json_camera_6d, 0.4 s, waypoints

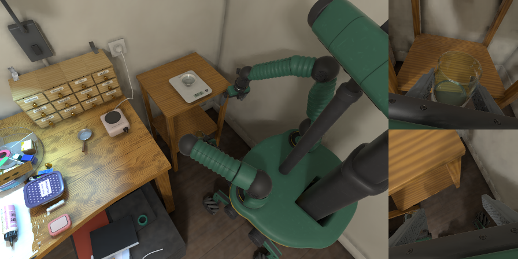R 215 -164 1229, -11 34 93, 95 -26 20, 110. L 27 50 1390, -39 -36 85, 90 -35 27, 64. Base. Camera 1580, 2 -58 -82
{"right": {"position": [0.215, -0.164, 1.229], "rotation": [-0.308, -0.904, 0.298, 0.945, -0.255, 0.203], "gripper": 0.110}, "left": {"position": [0.027, 0.050, 1.390], "rotation": [-0.203, -0.865, -0.459, 0.898, -0.352, 0.265], "gripper": 0.064}, "base": [0.000, 0.000, 0.000]}

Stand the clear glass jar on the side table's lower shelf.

{"right": {"position": [0.214, -0.164, 1.230], "rotation": [-0.308, -0.904, 0.298, 0.945, -0.256, 0.203], "gripper": 0.110}, "left": {"position": [-0.060, 0.001, 1.513], "rotation": [-0.242, -0.848, -0.471, 0.852, -0.418, 0.315], "gripper": 0.054}, "base": [0.000, 0.000, 0.000]}
